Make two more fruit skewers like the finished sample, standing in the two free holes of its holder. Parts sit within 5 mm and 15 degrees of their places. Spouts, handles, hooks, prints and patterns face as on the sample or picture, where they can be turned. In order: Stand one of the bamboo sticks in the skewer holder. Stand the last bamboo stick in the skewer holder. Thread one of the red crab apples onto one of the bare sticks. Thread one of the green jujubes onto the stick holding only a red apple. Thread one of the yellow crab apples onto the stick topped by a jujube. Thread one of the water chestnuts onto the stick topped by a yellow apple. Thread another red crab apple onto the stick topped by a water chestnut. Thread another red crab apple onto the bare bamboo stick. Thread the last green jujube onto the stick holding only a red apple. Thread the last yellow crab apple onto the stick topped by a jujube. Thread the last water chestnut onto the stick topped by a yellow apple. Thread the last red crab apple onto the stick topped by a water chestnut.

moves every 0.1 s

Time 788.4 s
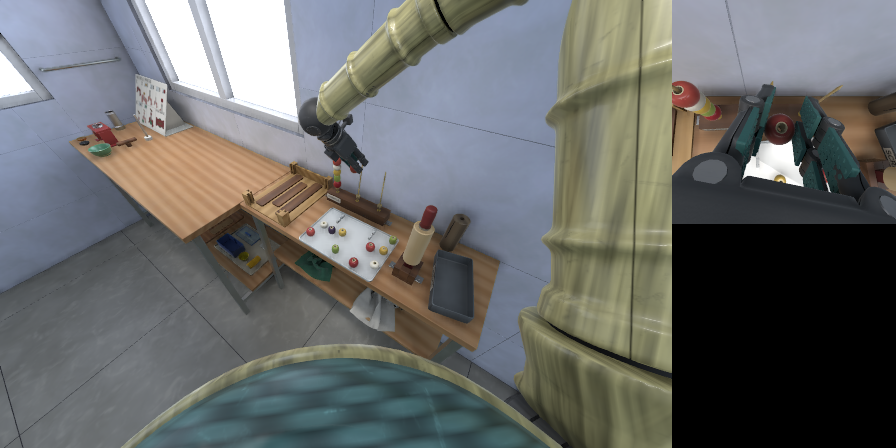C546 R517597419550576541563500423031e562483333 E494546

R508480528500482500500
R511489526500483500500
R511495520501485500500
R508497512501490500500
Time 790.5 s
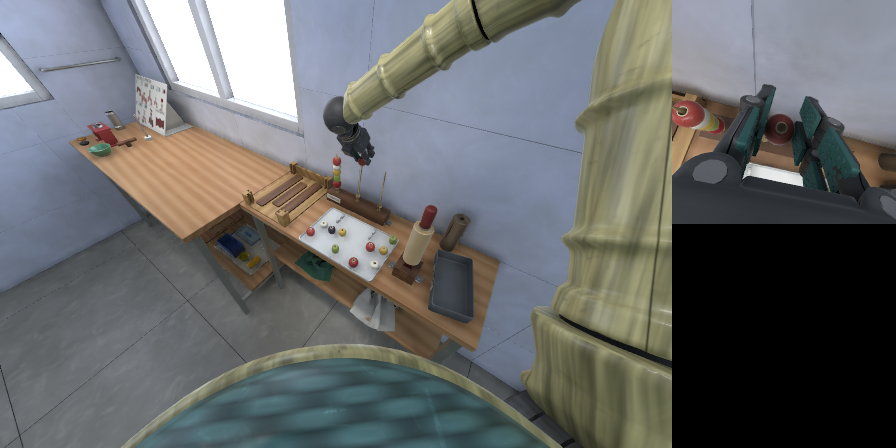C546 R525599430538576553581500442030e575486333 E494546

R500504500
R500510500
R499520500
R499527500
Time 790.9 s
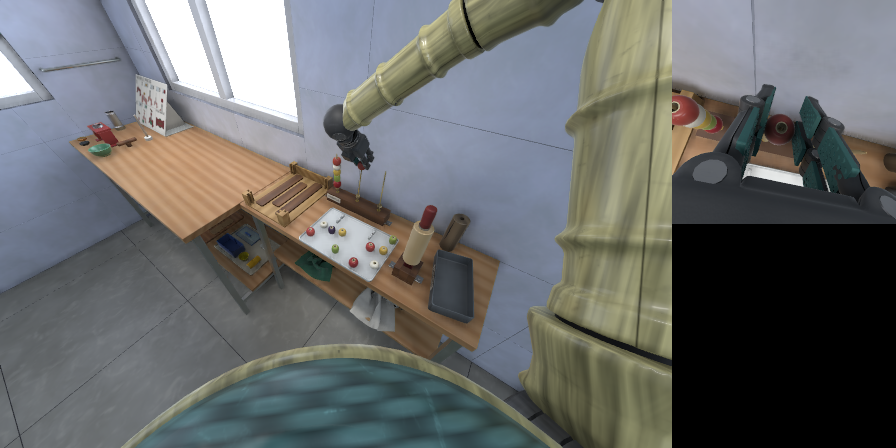C546 R524605431538576553581500442030e574488335 E494546

R498531500
R498533500
R499534500
R499534501
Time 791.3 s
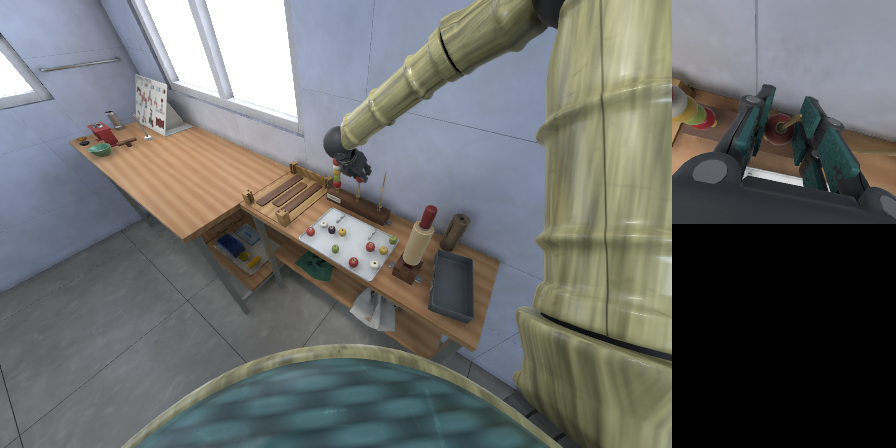C546 R524619431538576553581500442030e571494341 E494546

R499533501
R499532500
R499528500500500500500
R499522501
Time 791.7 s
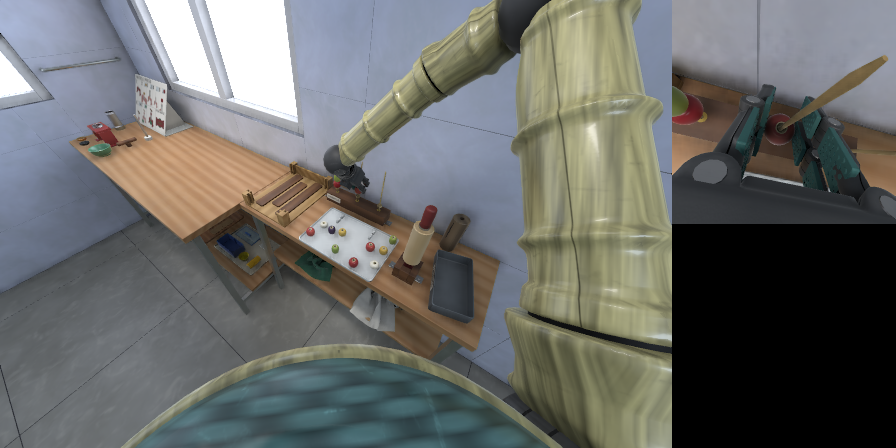C546 R523632431538576553581500442030e567501347 E494546

R498516501
R499509500
R500504499
hold
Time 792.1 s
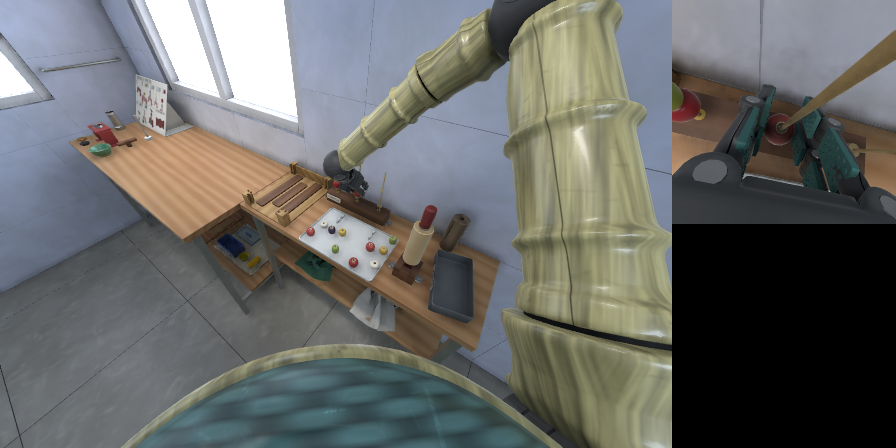C546 R523635431538576553581500442030e566503349 E494546

hold
R501504500499500500512
hold
hold
hold
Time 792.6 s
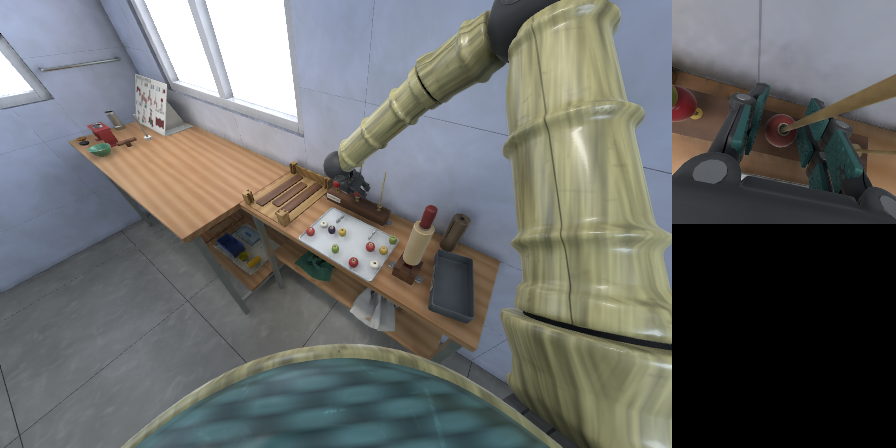C546 R523636431538576552581500442043e566504349 E494546

hold
R496500495
R492501488
R484502477
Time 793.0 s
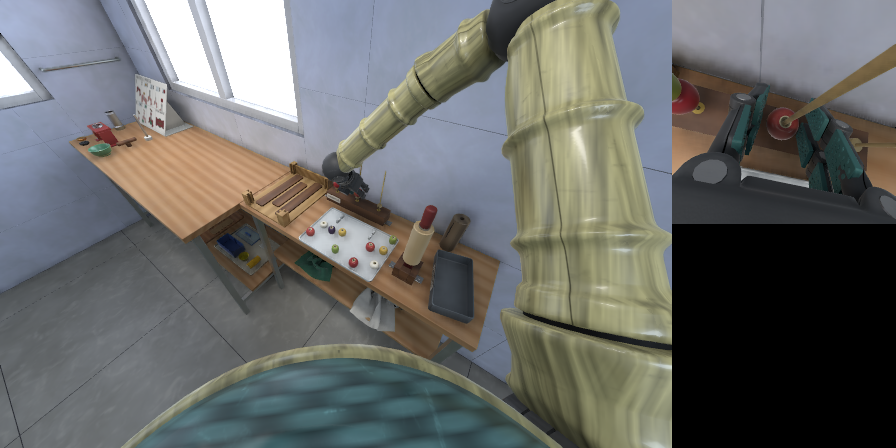C546 R522636428538576552581500442043e565503349 E494546

R476502467500500500491
R474503459
R475504454
R479504451
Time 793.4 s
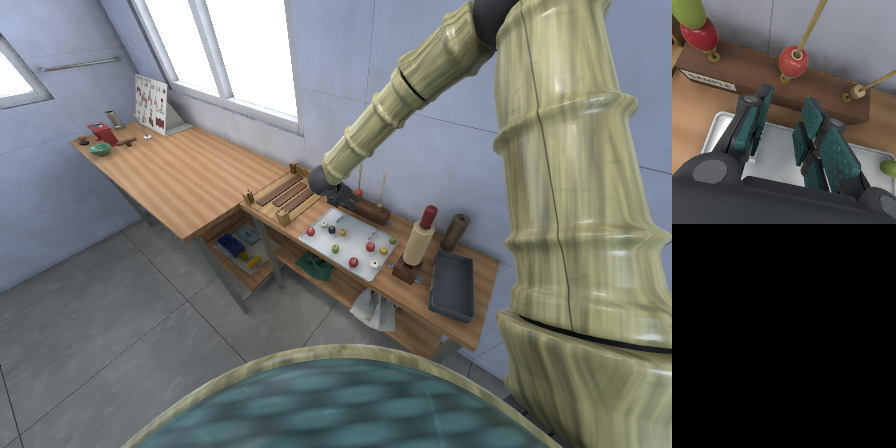C546 R511637411538576553581500442034e557499347 E494546

R482504450
R484504449
R485503449
R484503451
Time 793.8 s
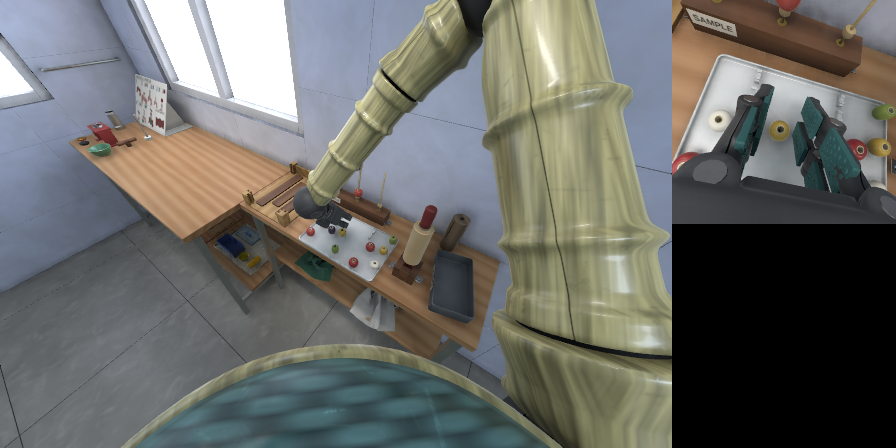C546 R505639392537576553582500442034e549495343 E494546

R485504454
R487503461
R491502469
R494502479
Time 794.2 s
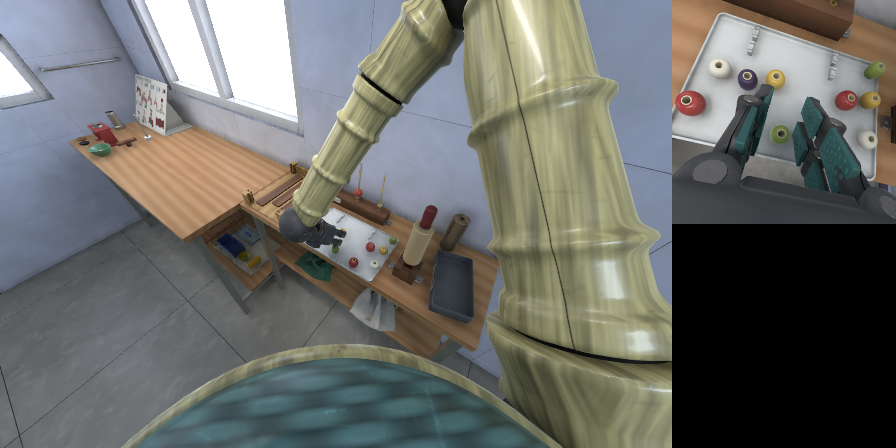C546 R499640372537576553581500442034e541494341 E494546

R496501488
R497500495
hold
R500500500
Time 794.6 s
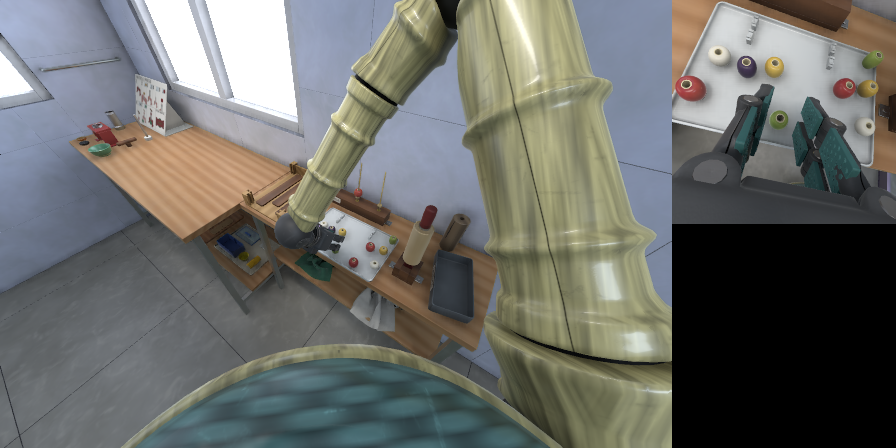C546 R498640369538576552581500442034e539494341 E494546

hold
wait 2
R501503501
R503506502
R504513504499500499500
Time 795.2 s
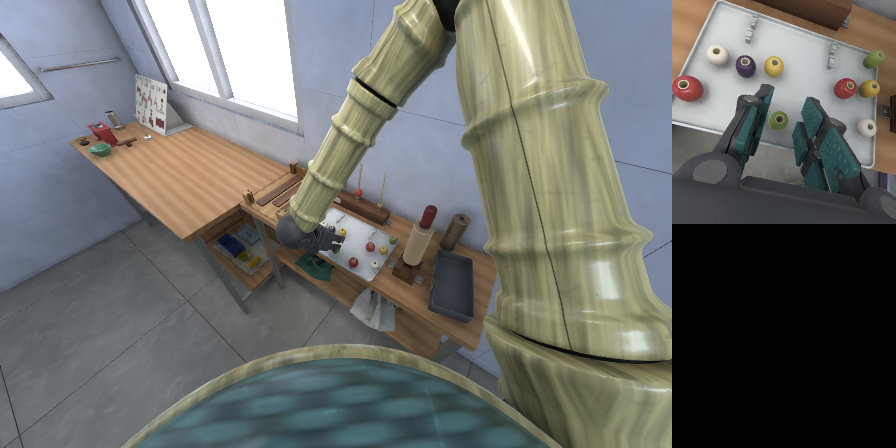C546 R498642369538576552581500442033e539495342 E494546

R505519506
R505520507
R504517506
R503511503
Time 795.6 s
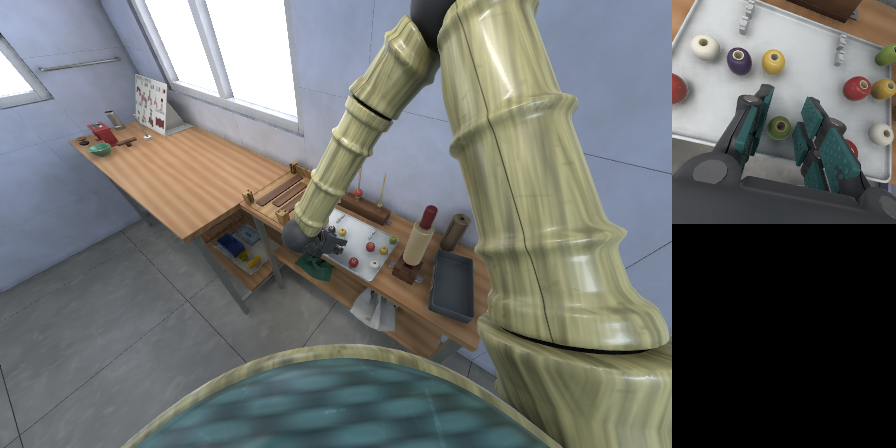C546 R500650372538577552581499442034e537501346 E494546

R501505501
R500502500
hold
hold
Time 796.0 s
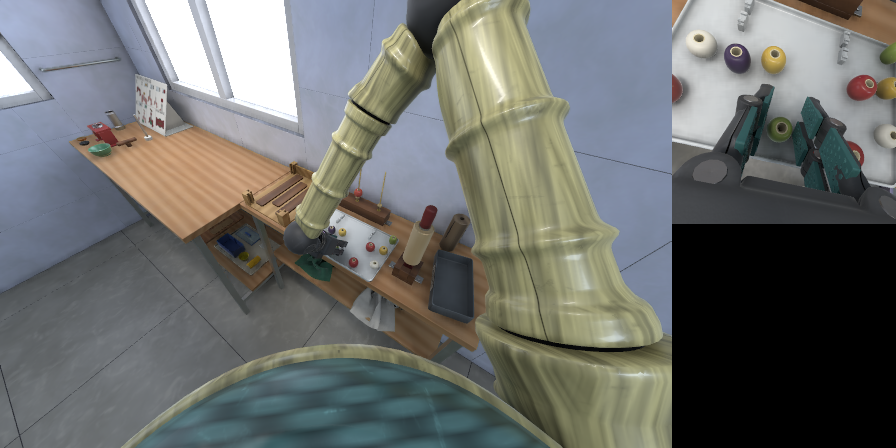C546 R501651372538577552581499442034e537502347 E494546

R500499500500500500488
hold
hold
hold
R500499500
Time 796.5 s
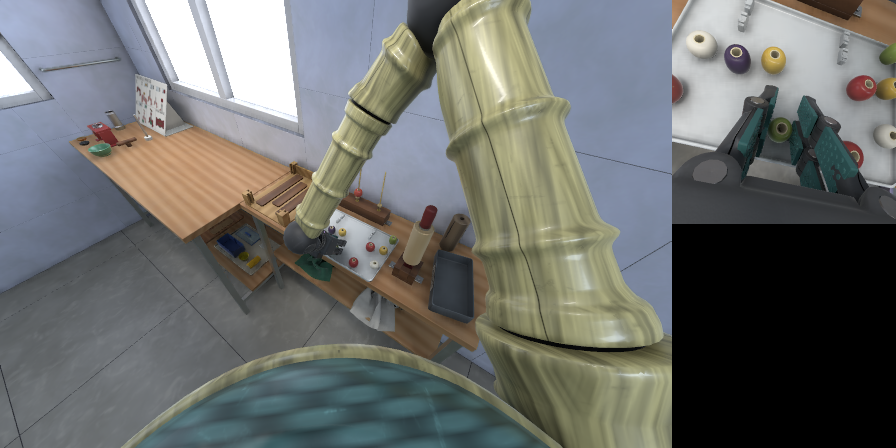C546 R501651372538577552581499442025e537502347 E494546

R500494500
R500486500
R501472504
R504461509
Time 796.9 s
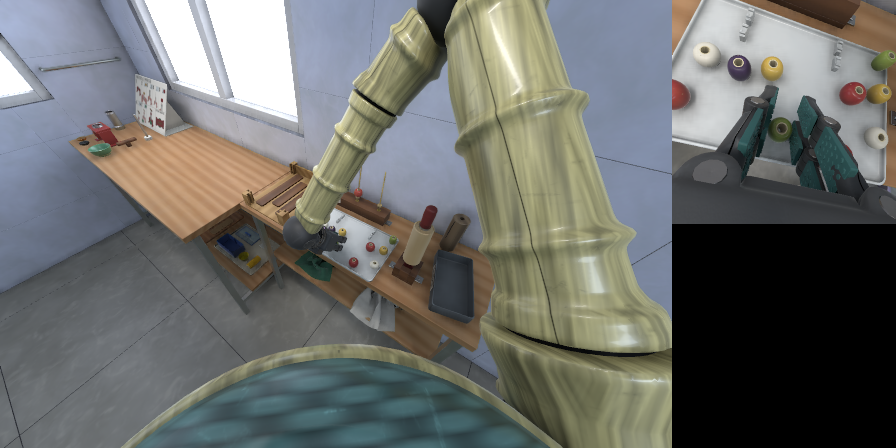C546 R501645373538576552581499442025e540497343 E494546

R508459520
R510462531
R512464537
R513464538
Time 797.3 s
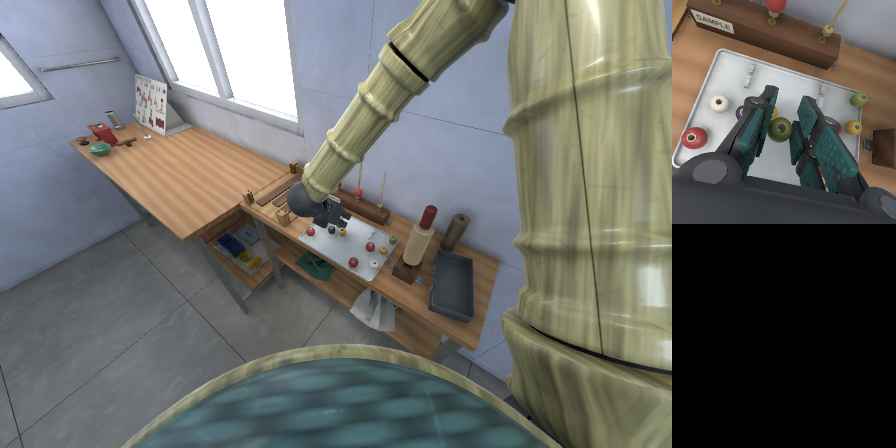C546 R505628385538577551581499442025e553487336 E494546

R513463537
R514463537
R514463537
R513464537
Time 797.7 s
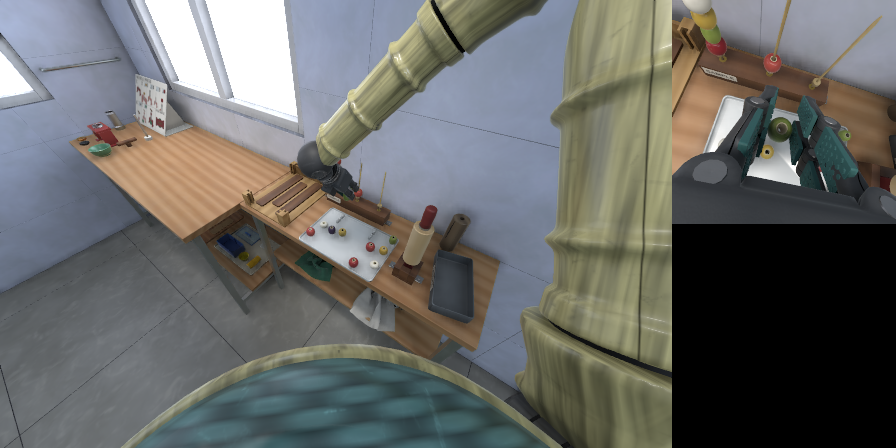C546 R511612402538577551581499442025e565483332 E494546

R513464537
R513465537
R516470538
R518477537
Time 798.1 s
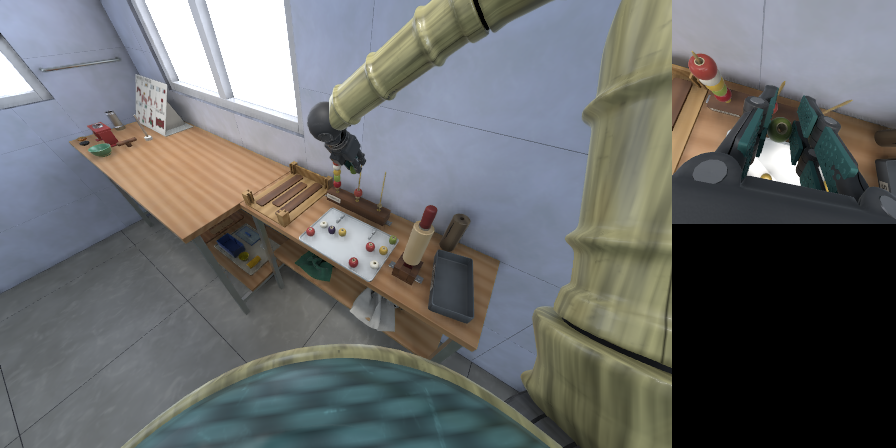C546 R517597418538577551581498442025e573482330 E494546

R518485532
R516492525
R512496517
R507498510
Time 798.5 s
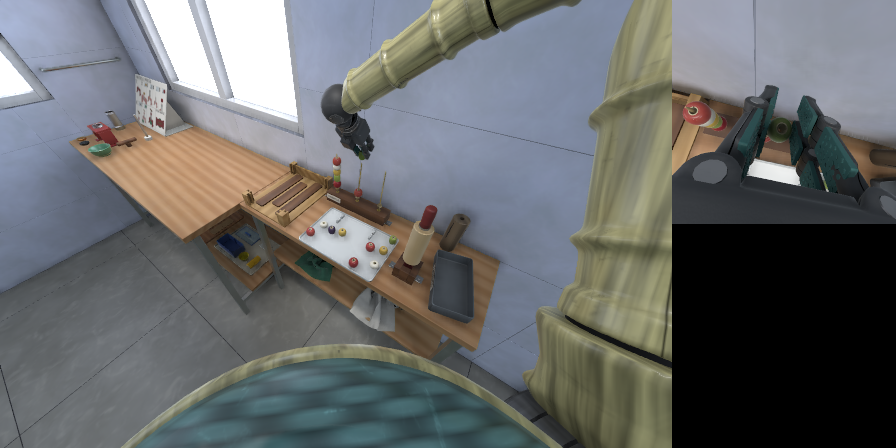C546 R524592430538577551581499442025e578484331 E494546

R503499504
hold
hold
hold
hold
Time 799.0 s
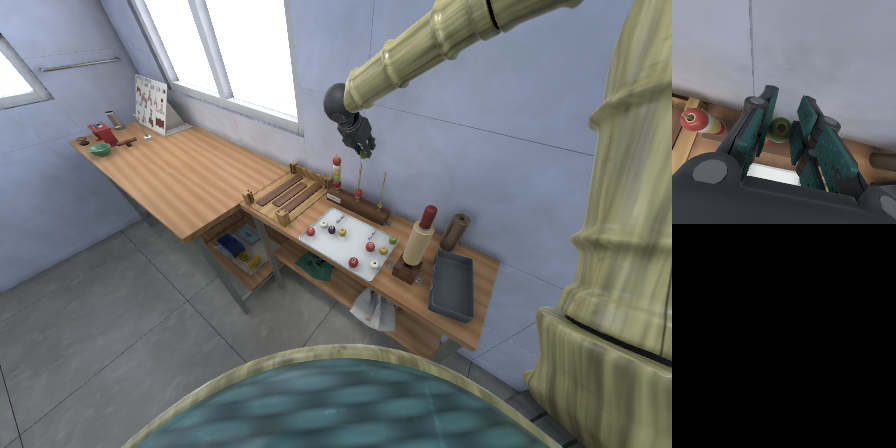C546 R525592431539576552581499442025e578484331 E494546

R498502499500500500504
R497504498
R496507496500499500500
R496509496
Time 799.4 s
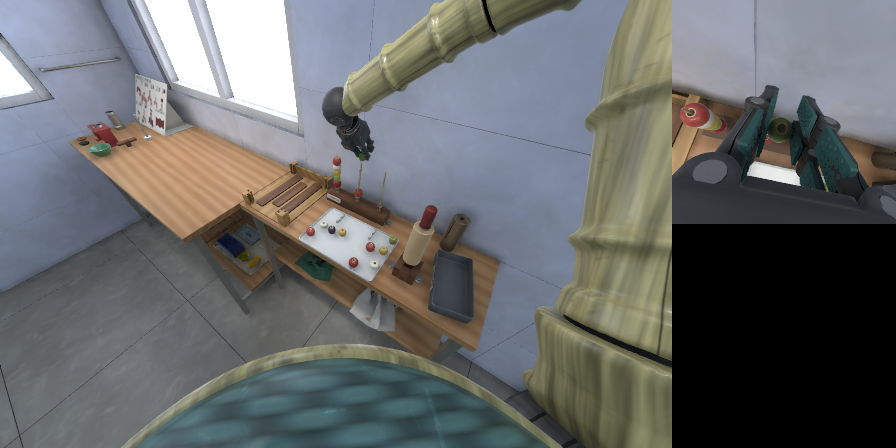C546 R524595430538576552582499442024e577485332 E494546

R497510497
R498510499
R500508499
R501506499
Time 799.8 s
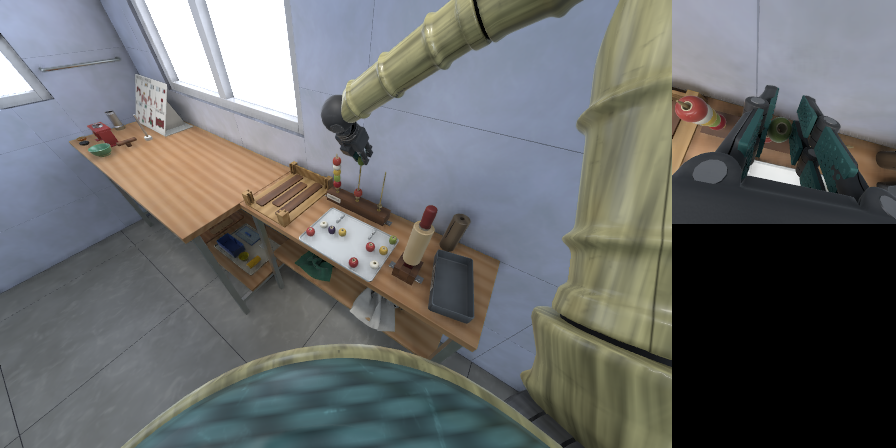C546 R524598429538576552582499442024e576486333 E494546

hold
R499502500
hold
R501500500
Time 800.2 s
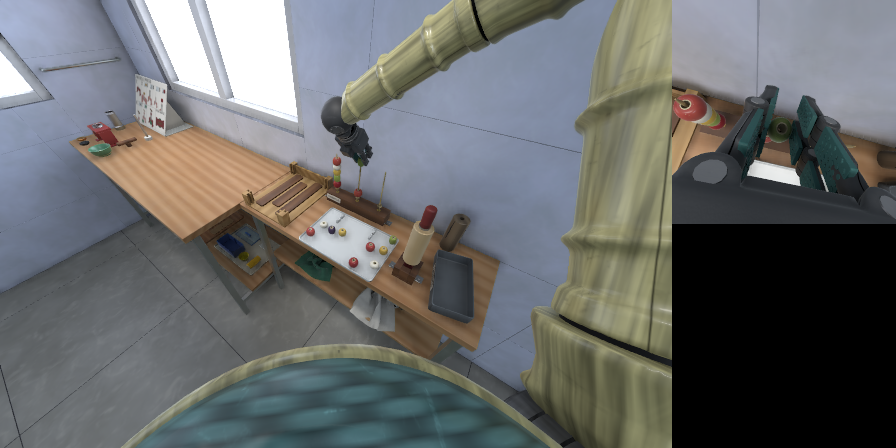C546 R523599429538576552582499442024e576486334 E494546

R501501500
R500505500
R500510501
R500519502
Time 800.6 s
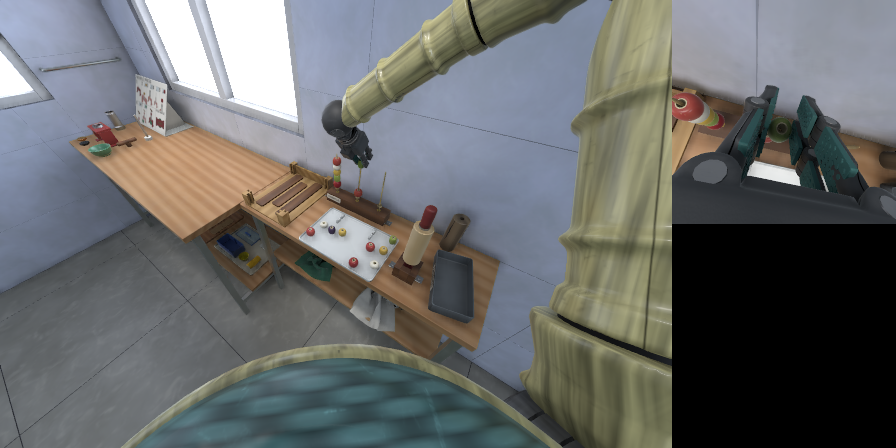C546 R524602430538576552582499442024e576487335 E494546

R500527502
R500533502
R500535502
R500535502
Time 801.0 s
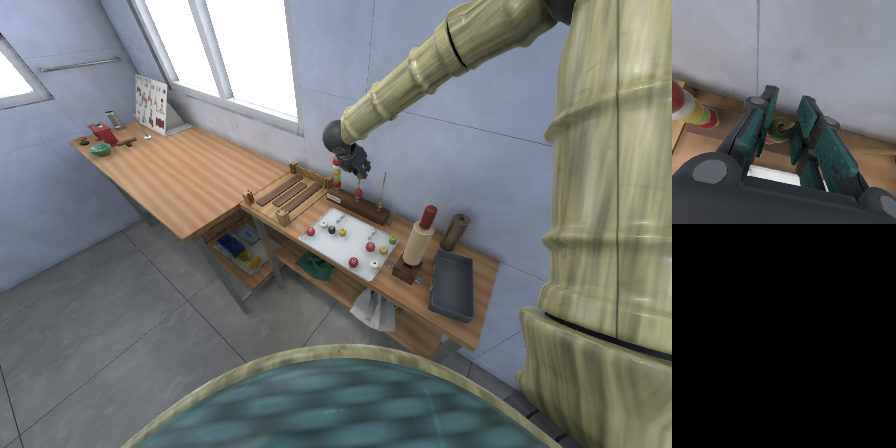C546 R524615430538576552582499442024e573493340 E494546

R500534502
R500530502
R500524502
R499517501
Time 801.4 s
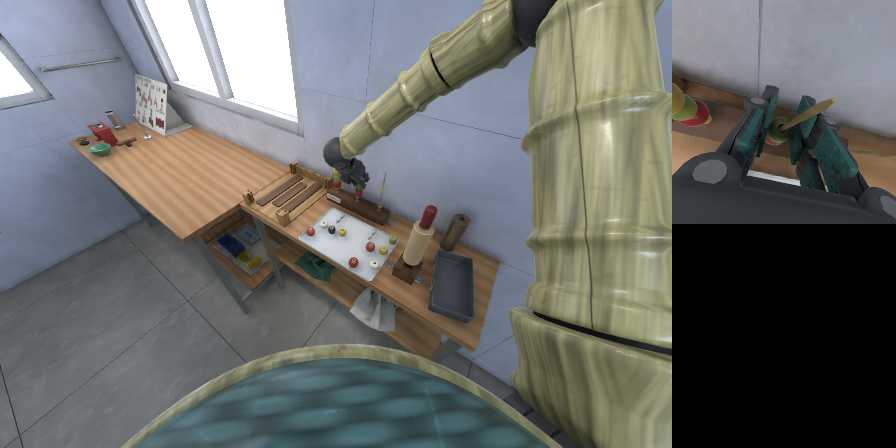C546 R524626431538576552582499442024e570499345 E494546

R499511501
R500506500
hold
hold
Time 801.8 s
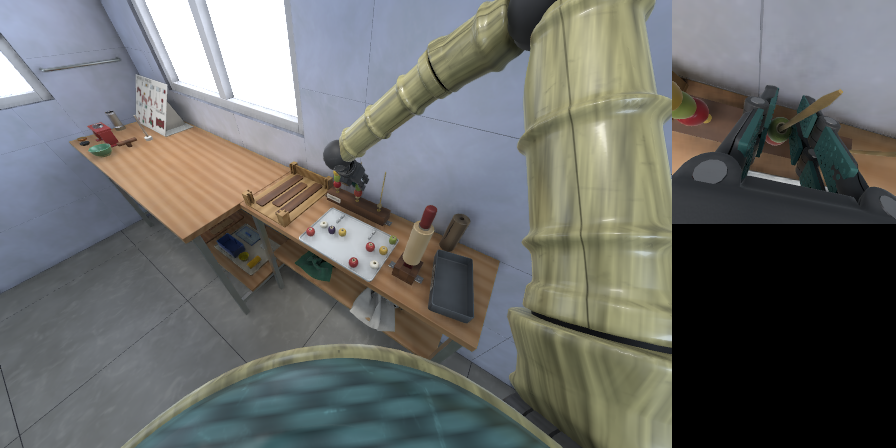C546 R523627431538576552582499442024e569500346 E494546

hold
R501505500500500500512
hold
hold
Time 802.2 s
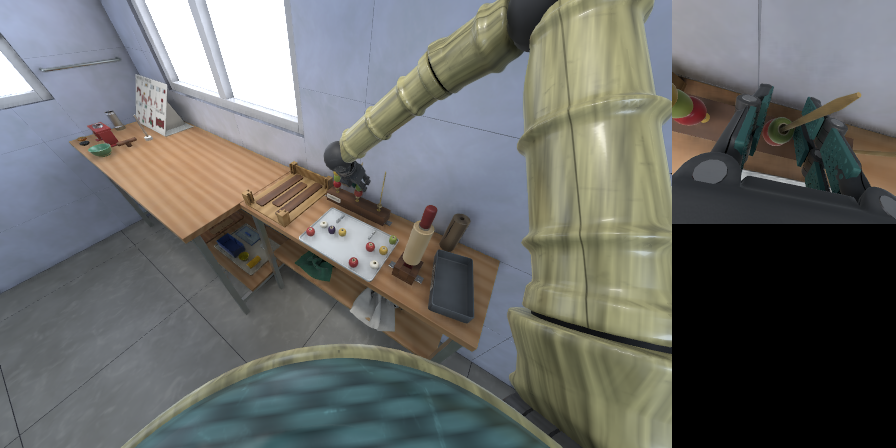C546 R524629431538576552582499442036e569500346 E494546

R500500501
R498498498
R497499496
R494501492
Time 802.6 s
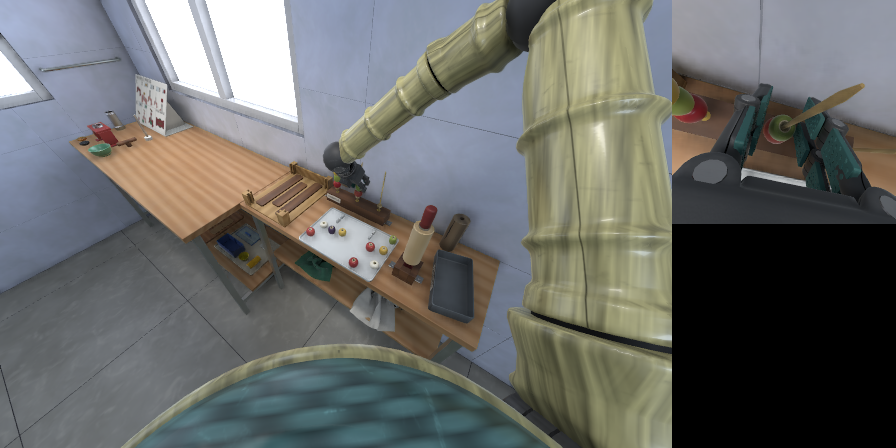C546 R523629430538576552582499442036e569500346 E494546

R489501486
R484502478500501500500
R481502473500502500500
R480504470499505499500
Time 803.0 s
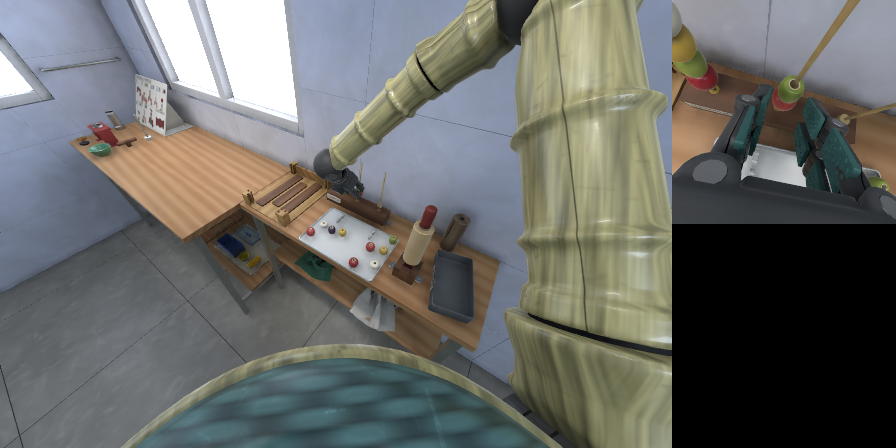C546 R516630420539576552580499441036e564498346 E494546

R481506469499511500500
R482510467500515500500
R485513467500517500500
R487514468500518500500
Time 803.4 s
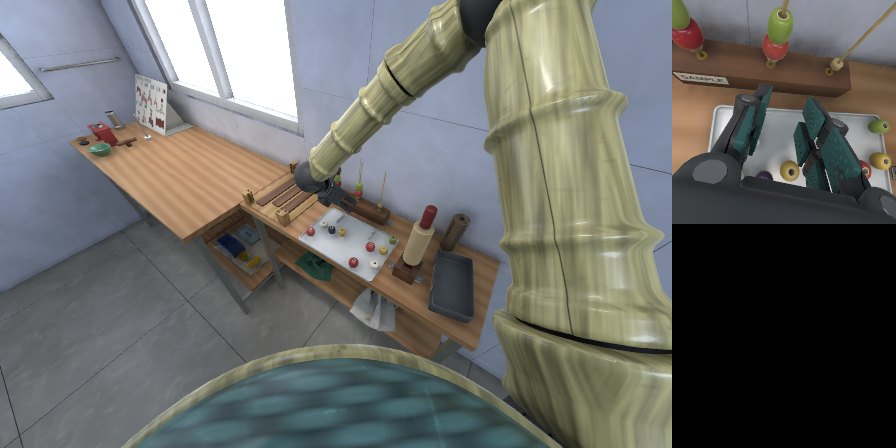C546 R509634406549576542565500424036e553499346 E494546

R489513470500518500500
R489511473499518500500
R490509477499518500500
R492508481500518500500
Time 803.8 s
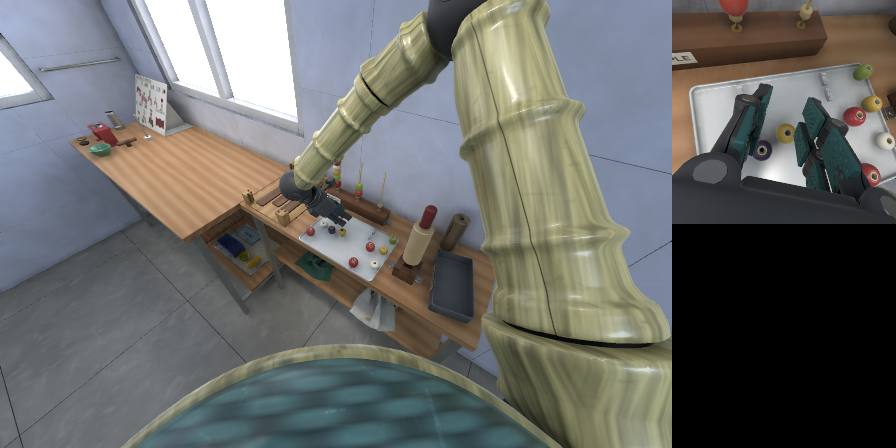C546 R504639394558577527543500410036e544503349 E494546

R495506485500517500500
R497504490499514500500
R498503494499509500500
R499501498500505500500
